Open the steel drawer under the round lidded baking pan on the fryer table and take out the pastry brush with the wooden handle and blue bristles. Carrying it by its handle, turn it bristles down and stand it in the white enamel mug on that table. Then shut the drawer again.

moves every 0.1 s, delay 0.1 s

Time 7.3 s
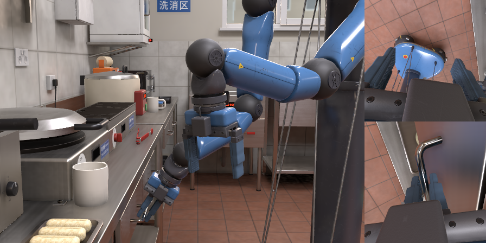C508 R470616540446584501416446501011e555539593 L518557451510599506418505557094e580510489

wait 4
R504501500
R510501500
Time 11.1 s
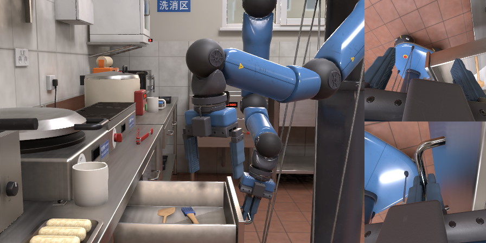C508 R548616538476597501403476501010e564539615 L518557451510599506418505557094e580510489

hold
hold
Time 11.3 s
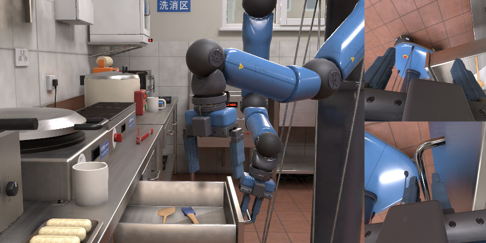C508 R548616538476597501403476501023e564539615 L518557451510599506418505557094e580510489

hold
R503495500499500499500
R506488500499501498505
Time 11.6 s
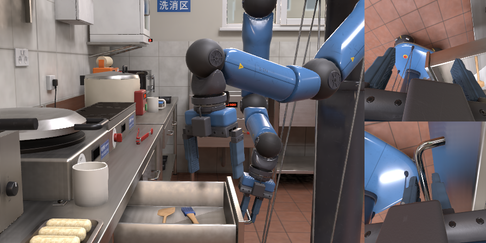C508 R548616538476597501403476501023e564539615 L518557451510599506418505557094e580510489

R508477500501500499500
R507465500503499500518
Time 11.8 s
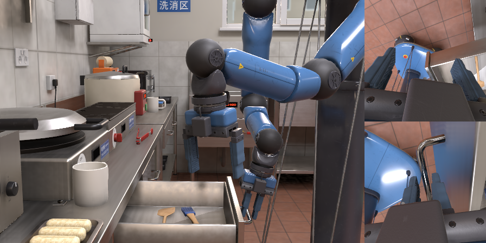C508 R550613539477597501403477502024e564538616 L518557451510599506418505557094e580510489

R501457503505498499500
R492454506509496498503
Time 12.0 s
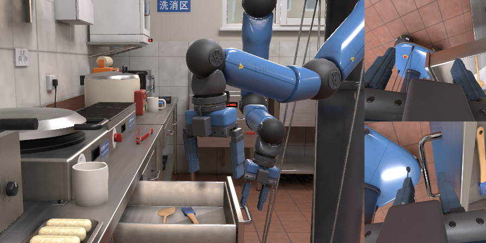C508 R551604539477597503403477500041e563538617 L519557451510599506418505557094e580510489

R478463509511495499500
R462479512512495499500
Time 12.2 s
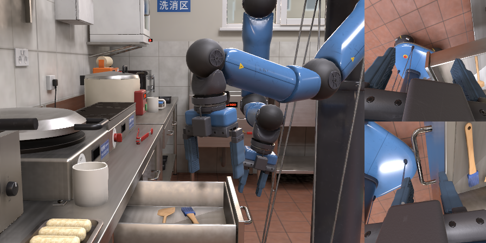C508 R549594540479597509402479495044e564539616 L519557451510599506418505557094e580510489

R452493514512496499500
R449501513511496499500
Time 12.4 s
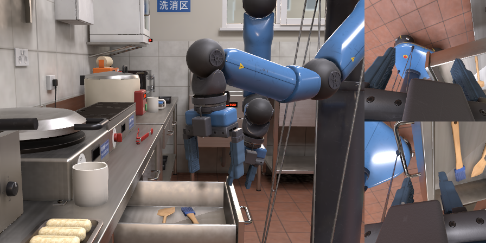C508 R539591543479596516402481490044e565539613 L519557451510599506418505557094e580510489

R451508512509496499500
R456514510508497500500
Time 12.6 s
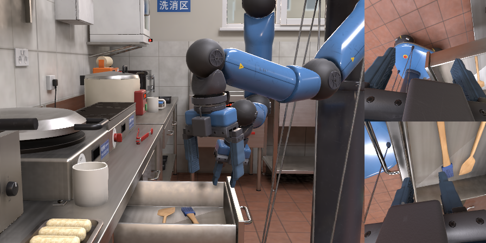C508 R528592545480595523403483485044e566539609 L518557451510599506418505557094e580510489

R466516506506498500500
R478515503504498501500
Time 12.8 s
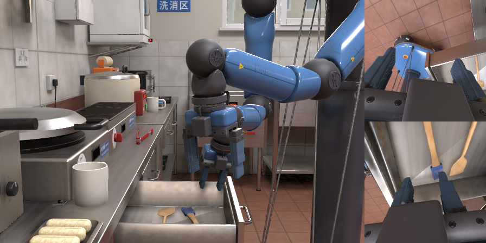C508 R520595547480594528403484483044e565540605 L518557451510599506418505557094e580510489

R488511502
hold
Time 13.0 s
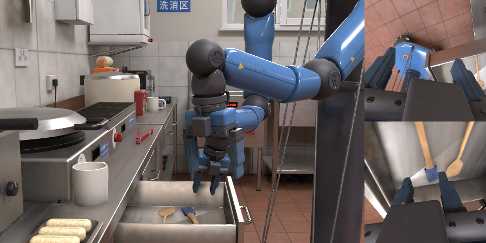C508 R515598548479593530403484481044e564540602 L518557451510599506418505557094e580510489

R499501500500500500500
hold
